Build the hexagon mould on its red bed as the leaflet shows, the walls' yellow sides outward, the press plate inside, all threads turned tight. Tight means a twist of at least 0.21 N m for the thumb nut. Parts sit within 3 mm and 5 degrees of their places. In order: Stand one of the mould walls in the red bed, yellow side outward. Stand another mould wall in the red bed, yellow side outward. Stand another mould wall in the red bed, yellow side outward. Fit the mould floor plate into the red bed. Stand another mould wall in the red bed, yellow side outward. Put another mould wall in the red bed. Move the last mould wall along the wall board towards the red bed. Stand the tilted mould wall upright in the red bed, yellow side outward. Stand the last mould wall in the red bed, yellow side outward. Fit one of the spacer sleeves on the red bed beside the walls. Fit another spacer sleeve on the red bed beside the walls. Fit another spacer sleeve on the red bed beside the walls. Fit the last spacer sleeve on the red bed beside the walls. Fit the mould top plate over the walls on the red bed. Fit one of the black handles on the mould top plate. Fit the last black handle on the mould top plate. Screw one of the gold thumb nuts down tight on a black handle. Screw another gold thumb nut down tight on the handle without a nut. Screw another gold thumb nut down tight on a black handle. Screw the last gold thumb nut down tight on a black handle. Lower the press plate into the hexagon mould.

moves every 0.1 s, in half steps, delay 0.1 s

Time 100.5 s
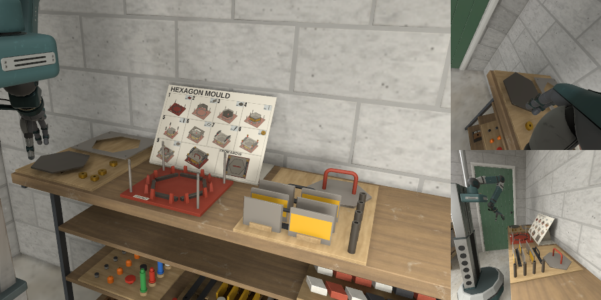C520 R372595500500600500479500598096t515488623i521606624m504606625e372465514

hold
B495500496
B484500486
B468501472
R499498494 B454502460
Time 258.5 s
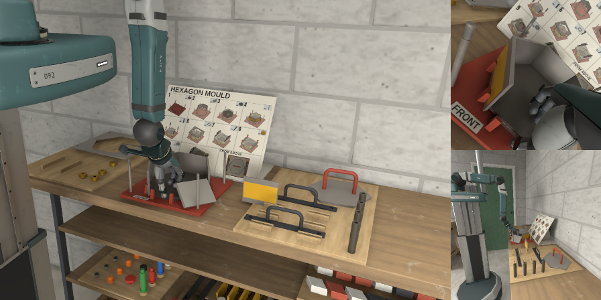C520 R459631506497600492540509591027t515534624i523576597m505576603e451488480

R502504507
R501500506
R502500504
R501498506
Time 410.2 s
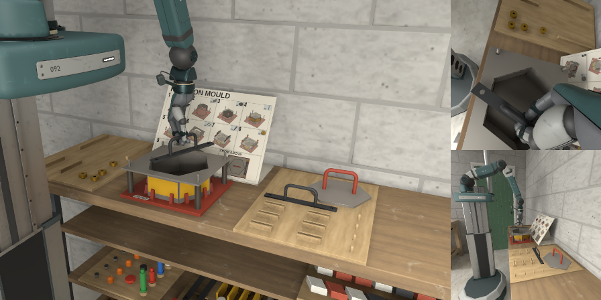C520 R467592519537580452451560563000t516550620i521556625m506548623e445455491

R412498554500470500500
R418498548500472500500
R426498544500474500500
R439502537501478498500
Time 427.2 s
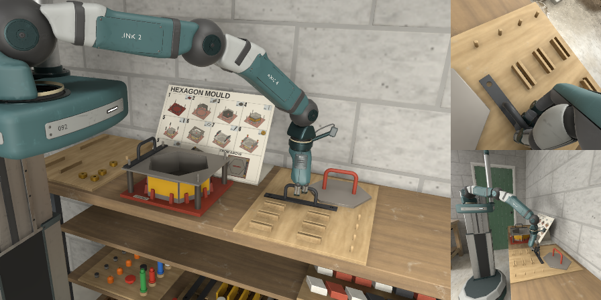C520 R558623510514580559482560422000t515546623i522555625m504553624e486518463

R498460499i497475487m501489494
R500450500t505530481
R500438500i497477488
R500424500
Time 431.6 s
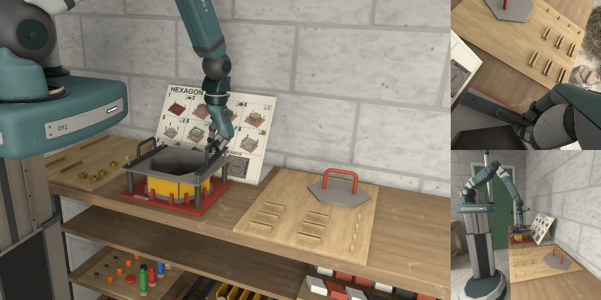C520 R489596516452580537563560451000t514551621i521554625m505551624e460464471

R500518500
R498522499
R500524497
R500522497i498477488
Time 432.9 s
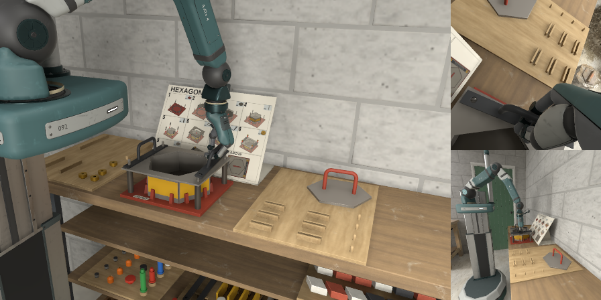C520 R489599517452580537564560452000t514552621i522553625m503551623e461466472

R500464497t502508495i499490496
R500470500t504521487i497481490m501493496
R500478500t505527483i496477488m501491495
Ri497477488
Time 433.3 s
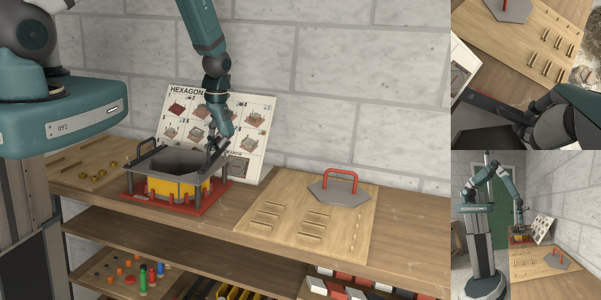C520 R489593516452580537563560451000t513552620i521553625m503550624e459462470

Rt507527484i499476487m502491495
Ri499477488
R500500500i498478488
R499506502500502500500m503491495
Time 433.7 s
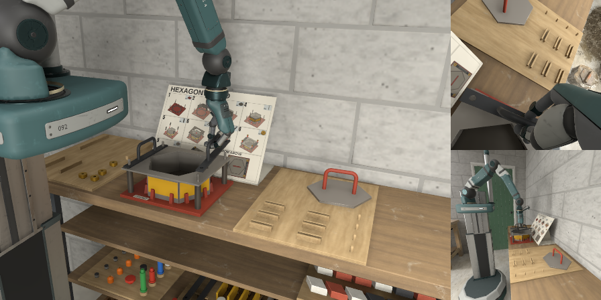C520 R489593516452580537563560451000t513553620i521552624m502550623e459462470

R496512502500506500500
R494514505500508500500
R494512505500506500500
R496508502
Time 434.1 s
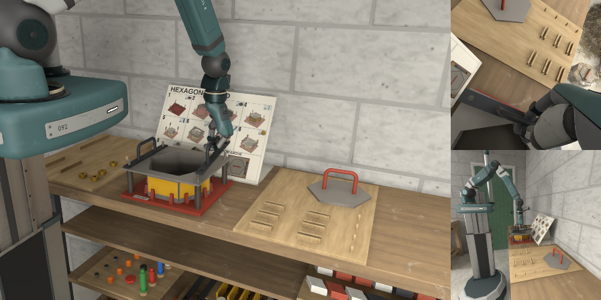C520 R488595517454580538561560449000t513553620i522552624m503550624e459463471

hold
hold
hold
R500494500500506500500
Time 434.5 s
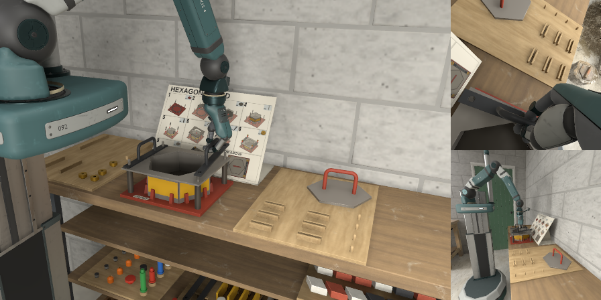C520 R488596518454580539561560449000t513553620i522552624m503550624e459464472

R500492497500510500500
Rt506526484i497479489
hold
R500498500i497479489
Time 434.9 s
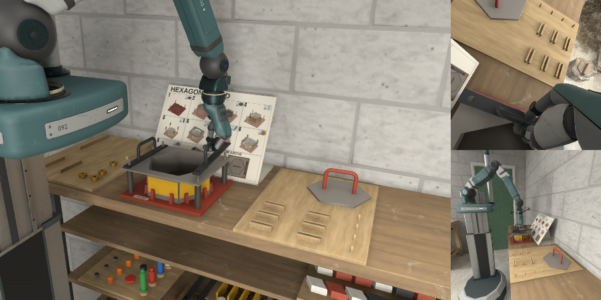C520 R488595517456580541559560446000t513554620i522552624m503550624e459463471

hold
hold
Rm502490494
R498498499
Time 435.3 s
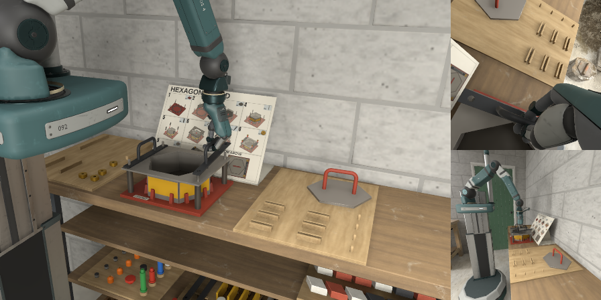C520 R488595517456580541559560446000t514554620i522552624m503550623e459463471

R497498498
hold
hold
hold
hold
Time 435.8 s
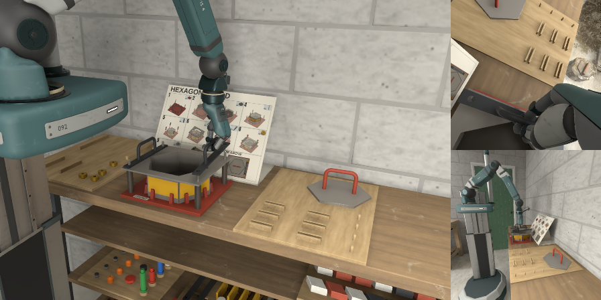C520 R488595517456580541559560446000t514554620i522552624m503550623e458463471

R500500500t505526483
R500502500
hold
R498504499
R498506499
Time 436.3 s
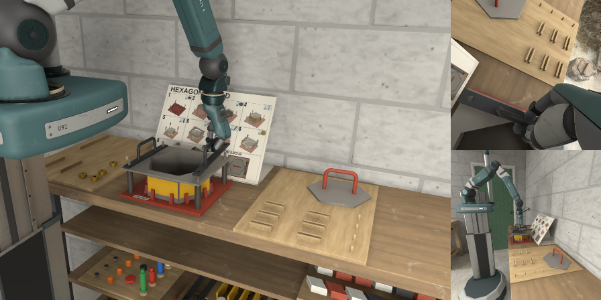C520 R488596517456580541559560446000t513554620i522552624m503551623e459463471

R498510499
R501514498
R501518498i497480489
R501522498
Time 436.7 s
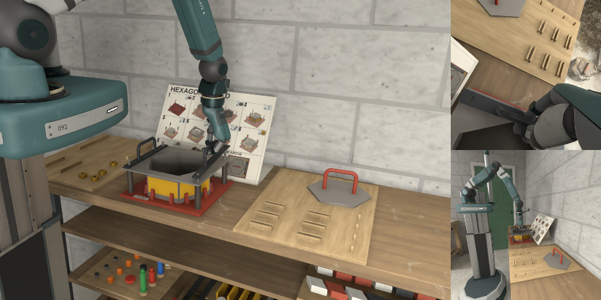C520 R488599517456580541559560446000t513554620i522552624m503551623e460466473

R500524500
R500522500
R498516499i497480490m502491495
hold
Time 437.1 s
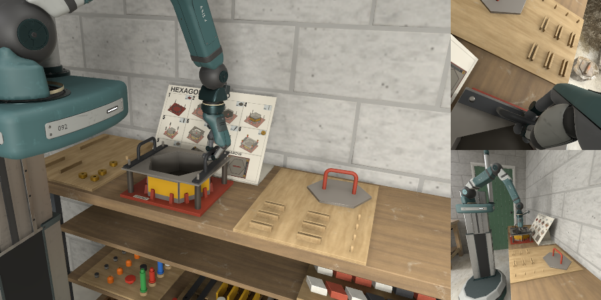C520 R488603518456580541559560446000t513554620i522551624m503551623e461469474

hold
hold
Rt502514493i498489496m501495498
Rt499500500i500499500m499500500
Rt500498500i500501500m500502500
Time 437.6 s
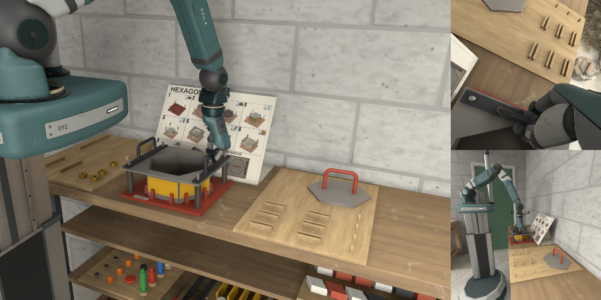C520 R488604518456580541559560446000t515554620i523553625m504551624e461469474

Rt499496500i499502499m500504500
Rt500486502i499508499m500510500
Rt500476504i498519499m500513501
R500500500t500473505i499515500
